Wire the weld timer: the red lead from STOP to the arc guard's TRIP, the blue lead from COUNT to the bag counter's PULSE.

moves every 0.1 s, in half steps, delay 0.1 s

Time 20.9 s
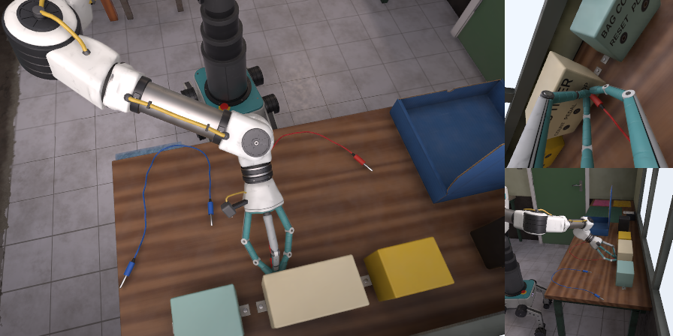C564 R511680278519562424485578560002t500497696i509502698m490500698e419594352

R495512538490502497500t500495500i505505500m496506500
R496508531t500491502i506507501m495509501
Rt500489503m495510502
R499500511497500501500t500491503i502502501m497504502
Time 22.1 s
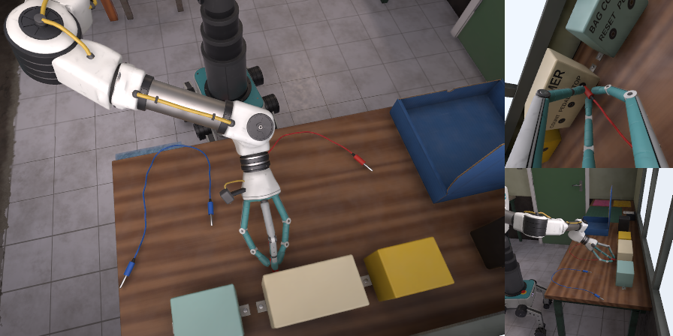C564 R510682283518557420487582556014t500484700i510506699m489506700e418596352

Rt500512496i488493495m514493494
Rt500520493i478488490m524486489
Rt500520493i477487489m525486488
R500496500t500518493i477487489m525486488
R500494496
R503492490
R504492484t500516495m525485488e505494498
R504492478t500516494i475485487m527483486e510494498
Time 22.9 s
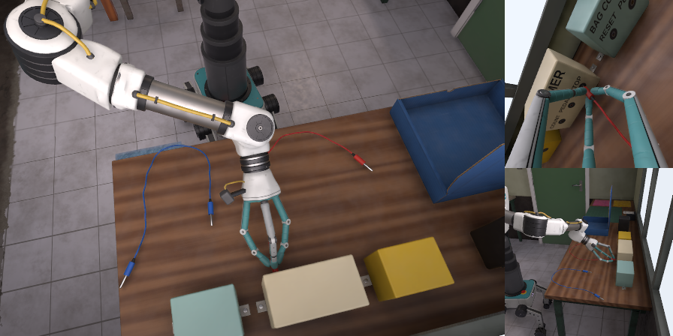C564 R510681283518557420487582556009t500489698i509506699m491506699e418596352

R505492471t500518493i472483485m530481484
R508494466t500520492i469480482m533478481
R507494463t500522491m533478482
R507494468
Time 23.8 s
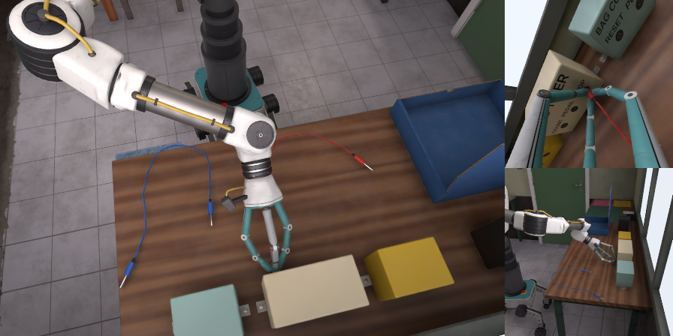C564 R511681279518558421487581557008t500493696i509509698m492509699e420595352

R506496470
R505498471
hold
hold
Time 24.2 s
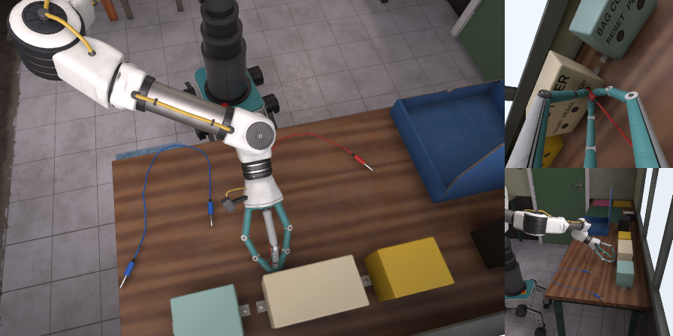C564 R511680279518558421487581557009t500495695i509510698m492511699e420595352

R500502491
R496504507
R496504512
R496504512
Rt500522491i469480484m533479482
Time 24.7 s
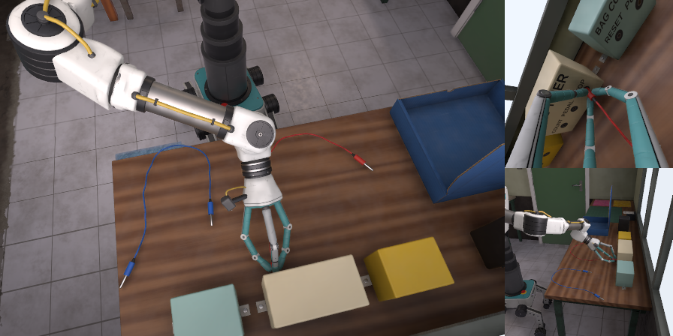C564 R510681280519558420487582556008t500492696i509508698m491508699e419596352

hold
Ri469483485m533481483
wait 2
R499500502t500512495i484491493m517490492
Rt500499500i500499500m501500500
R499498502i501500500m499500500
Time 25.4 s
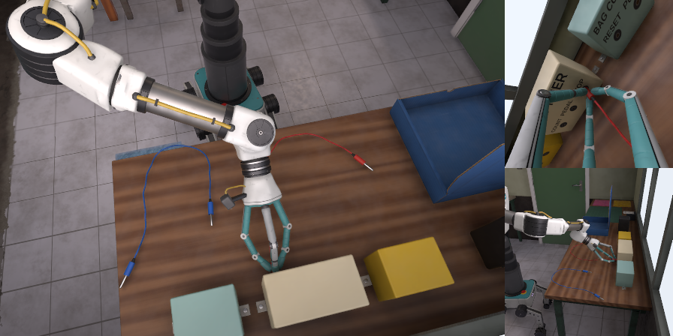C564 R510681280519557420487582556009t500490697i509506699m491507699e419596352

R500494500t500499500i501501500m499501500
R500488500i501501500m499501500
R501480503t500501500i500500499m501500500e498486499
R499464515t500495500i505503500m496503499
R494454530t500494501i506503500m494502499
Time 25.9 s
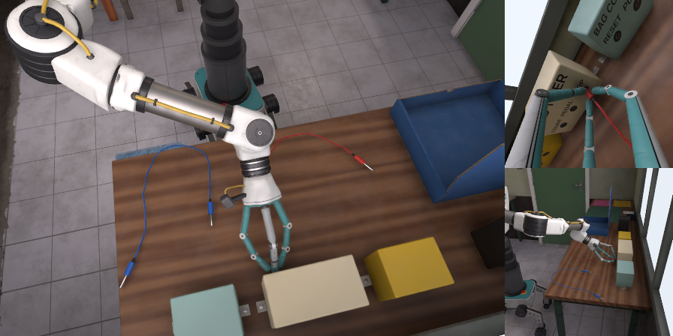C564 R510680280518557420487582556014t500488697i511507699m488509700e419595352

R484452546t500494502i505502501m494501499
R477460551i503501501m497500500
R480474539t500498501
R488486523m501499500
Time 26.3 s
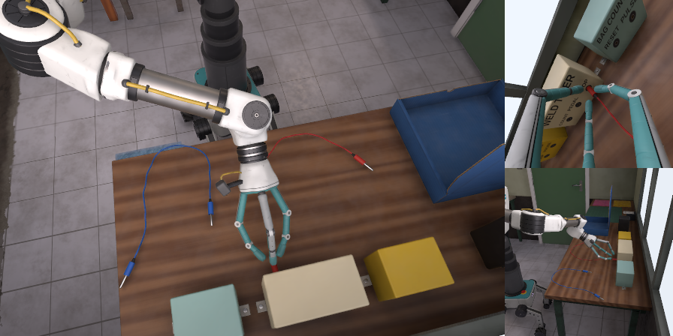C564 R508674285519557420487582556027t500481699i517510699m481511699e415591353

hold
hold
hold
R514496525500494500500e504494500
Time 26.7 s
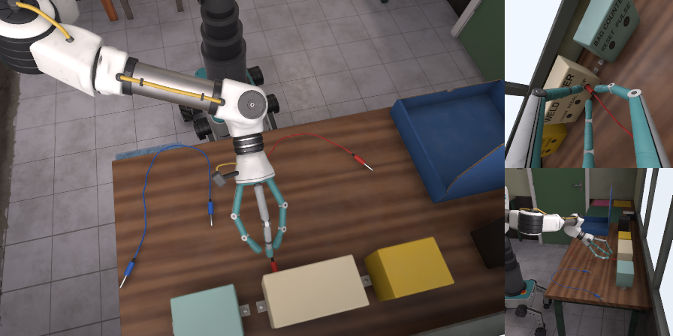C564 R506672288518557420487582556027t500480699i517510700m482510699e413591353

R531494551502488501500
R551494581502482501500
R565494599504480502500
R574496608504476502500e536500495
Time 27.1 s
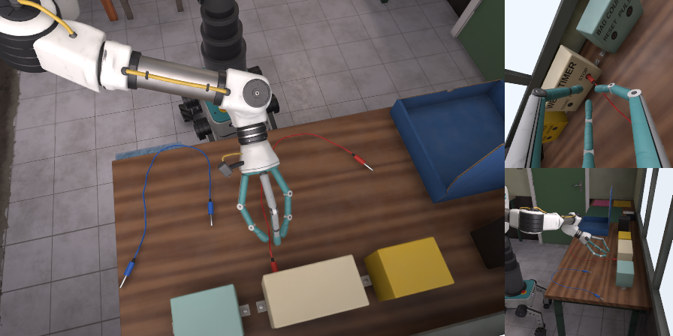C564 R512672296523558422483582555027t500480699i517510700m482510699e414590353

R579498611504476502500e543498495
R581500612504476502500e550498494
R584502611504476502500e556502494
R584504609504476502500e560506496
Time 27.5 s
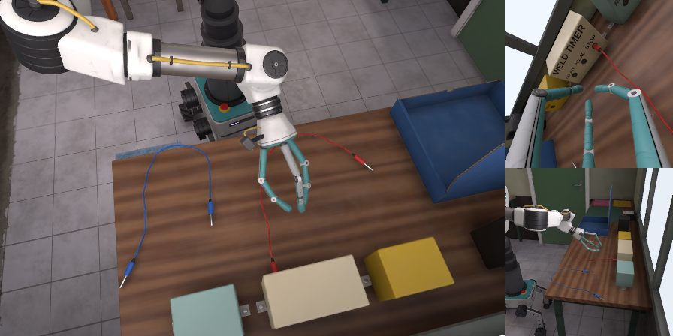C564 R525672314533560427475580554027t500480699i517510700m482510699e421589352

R584504609504476502500e563508498
R585506607504476502500e567510500
R588510606504476502500e571512502
R589514604504474502500e572514504
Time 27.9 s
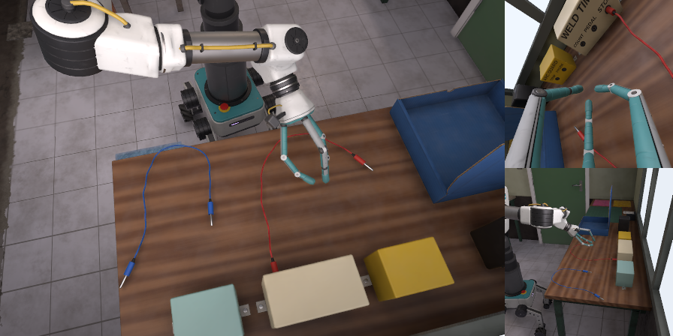C564 R539673331541561433467579552027t500480699i517510700m482510699e431590352

R588518602504474502500e572516507
R580522591504474502500
R572524576504476502500
R556526554504480502500
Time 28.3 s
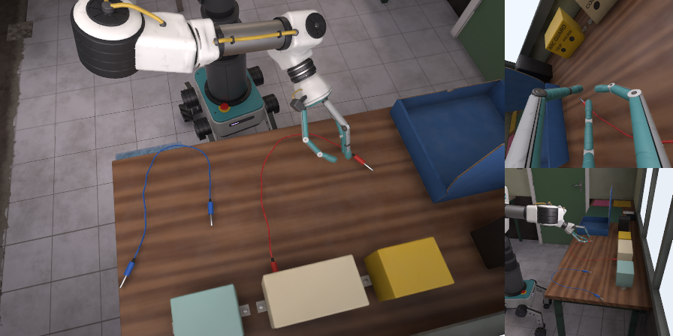C564 R553677347549563440459578548027t500480699i517510700m482510699e444593353

R539526535502486501500
R522520520
R511512510
R504506504
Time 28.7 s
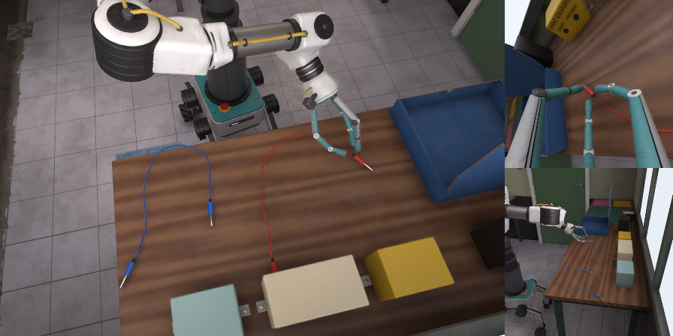C564 R559681352553564445455577546027t500480699i517510700m482510699e449596354

hold
hold
hold
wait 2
R519510494500498500500
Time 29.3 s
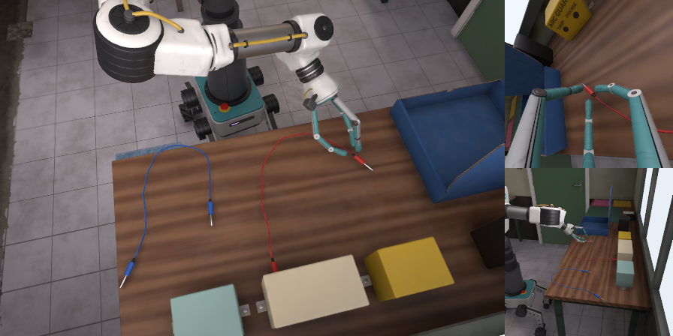C564 R560682353554564445455577546027t500480699i517510700m482510699e449597354

R534522486e522510504
R539534484500496500500
R532538485
R522534491
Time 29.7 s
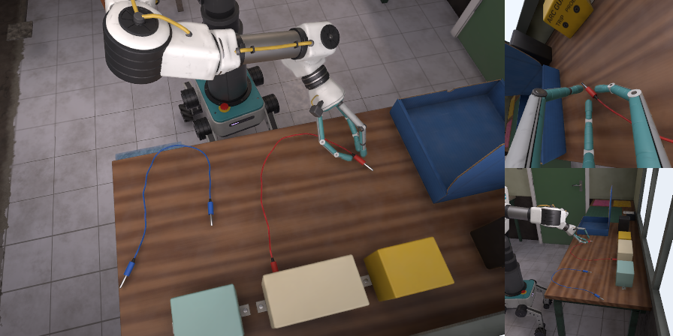C564 R564685350554564446455577545027t500480699i517510700m482510699e452598354

R511526496
R504516500
R502510501
Ri501504501m499504501
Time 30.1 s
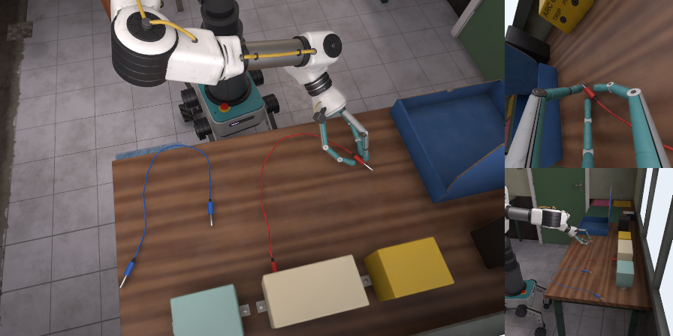C564 R566689350555564446455577545025t500480699i517507699m483507698e454601355

Rt500502500i498503501m501503501
R500506500t500505500i496502501m503501501
Ri496501501
R499506502t500505500i496501501m503501501
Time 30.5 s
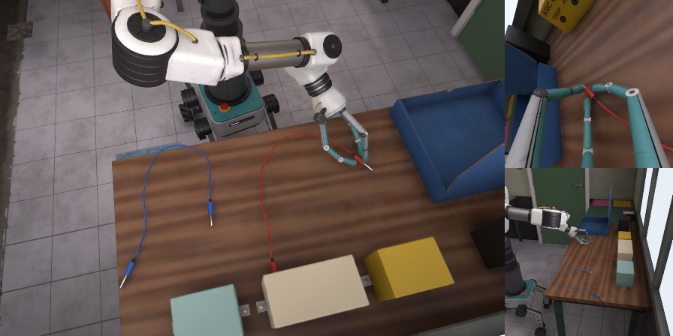C564 R566689350555564446455577545019t500484699i515505699m485505698e454602355

Rt500505500i496501501m504502501
Rt500505500i495501501m504502501
Rt500501500i495501500m504501501
Rt500503499i495501499m504502499
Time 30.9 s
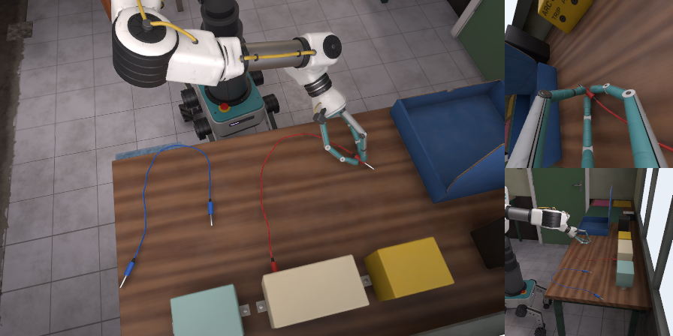C564 R566689350555564446455577545011t500488700i511503700m488503699e454602355

Rt500506498i492499497m507500498
hold
R499504502
hold
R496506503
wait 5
R499492497
R503478490501502503500
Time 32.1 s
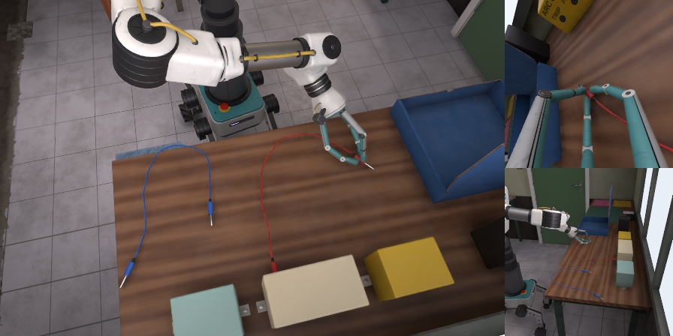C564 R566690350555564446455577545010t500489699i510502699m488503699e454602355

R512462470499514502500e514476503
R523450449498526499500t500503499i494497498m507498498e532476507
R533452429496536498500i493497498m507497497e547484512
R538462414496540498500e556496517
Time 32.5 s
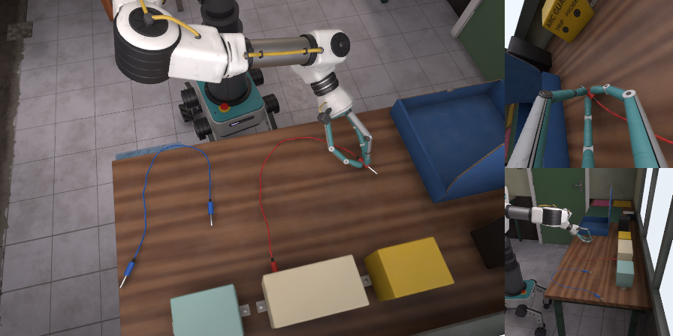C564 R568684344550564442458577548009t500491699i511504699m488505699e456599355

R542472402496542498500e563506522
R544480399496544498500e569514528
R544488399496544498500e576520536
R544494399496542498500t500502499
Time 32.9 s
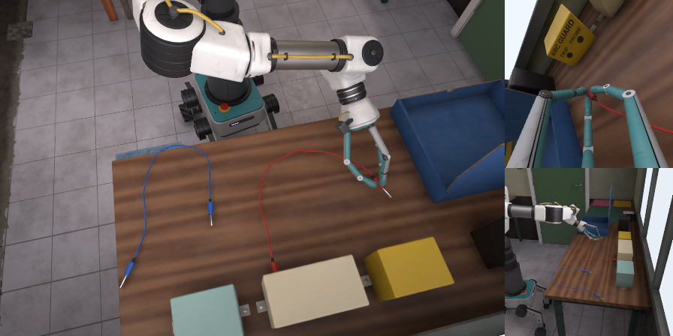C564 R573680327536562430471578555009t500491699i511504699m489504699e465599358

R536498409496540498500m507497498
R531500424496534498500
R522500442498524499500
R514500458
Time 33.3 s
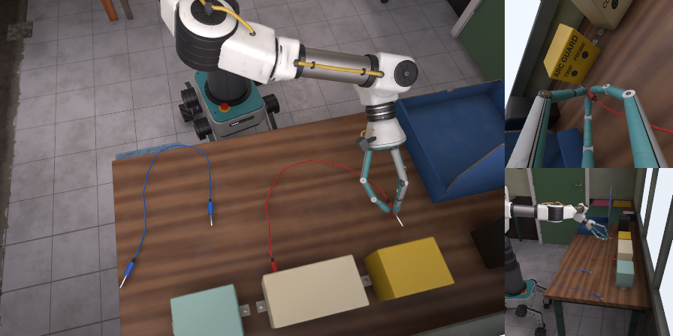C564 R578680312520561424484579559009t500490699i511503699m489504699e478603365

R507500472
hold
R503500495498500499500
R502498501i492498497
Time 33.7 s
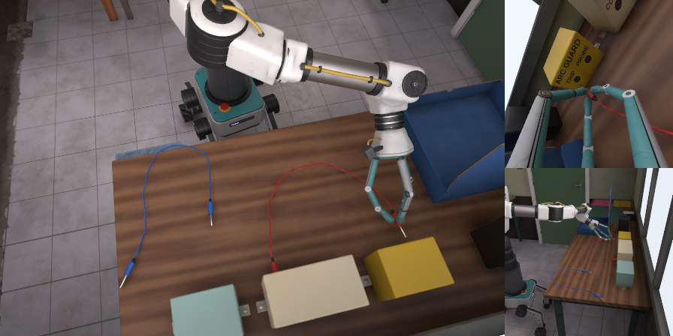C564 R579681307518561423486579560009t500490699i511503699m489504699e482604368

hold
hold
R502494492502504501500t500505498i488495495m512494495
R504494484502510501500t500507497i486494494m514492494
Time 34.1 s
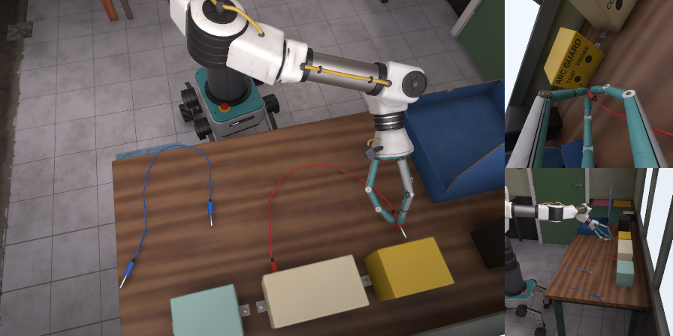C564 R580681307518561423486579559009t500490699i510504699m488504699e482605368

R505494480t500507498
R507496481502506501500i486494495m515494495
R504496482
R504496482t500506498
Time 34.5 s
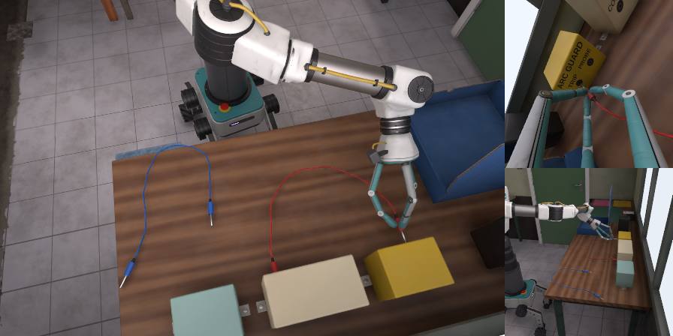C564 R580680304514562423489579561007t500491698i509503698m488503698e485605370

R506498483
R505498480m515494494
R506498479
R504496478t500505498
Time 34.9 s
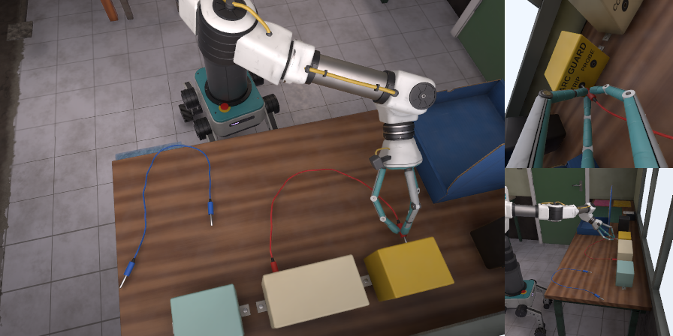C564 R581680301514562423489578561007t500492698i509503699m489503699e486605371

Ri486493494m515494494
Rt500503499i487492494
Ri485492494
hold
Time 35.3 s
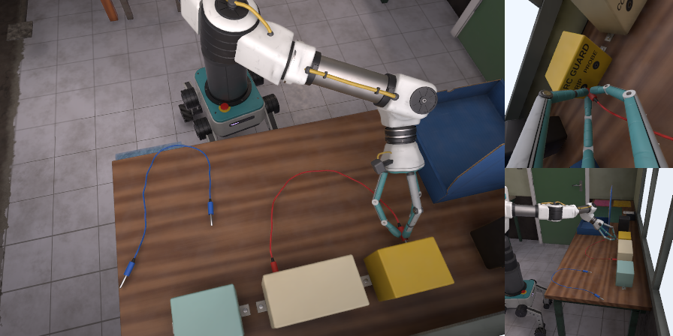C564 R581680299514562423489578561007t500493698i510504698m489504698e487606372

Ri485493494
hold
Rt500502500i488495496m510495496
R500498500t500501500i496498499m504498499
R498498504498498499500t500499500i501500500m499500500
R498504508492494498500i501500500m499500500
R496510512487490498500t500498500i501500500m499501500
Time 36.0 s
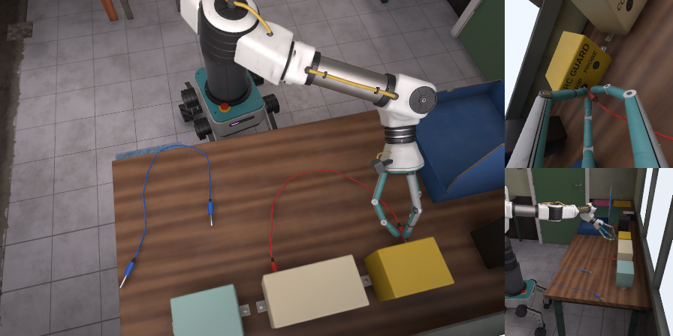C564 R581680299515562423489578561010t500492698i511504699m488505699e487606372

R496510512487492498500t500497500i502501500m499501500
Rt500494500i504503500m496503500
Rt500493500i504504500m496504500
Rt500496502i497501501m502501501
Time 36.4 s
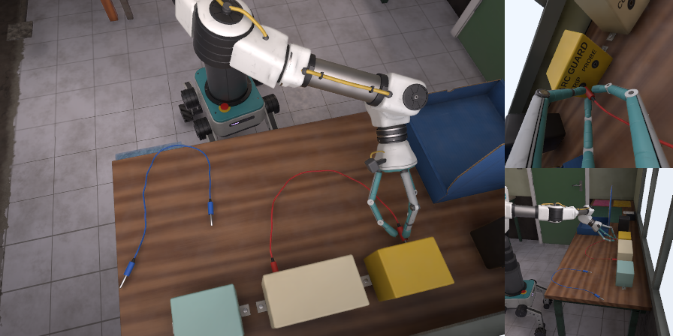C564 R581681300518557420487582556018t500486698i515506699m485507699e485606370

Rt500496502i496500501m503500501
Ri496499500m504499500
Rt500498500i495497500m504497500
Ri495497500m504497500
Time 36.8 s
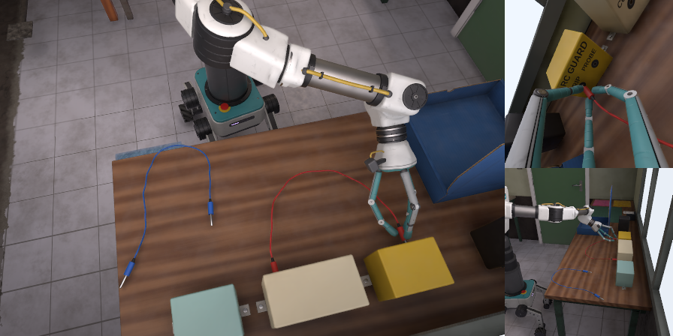C564 R581681300518557420487582556019t500481700i511507700m487508699e485606370

Ri499500499m504498500
Rt500504499i496498498m503499499
Rt500512496i485491494m513493494
Rt500521493i474485488m525486488
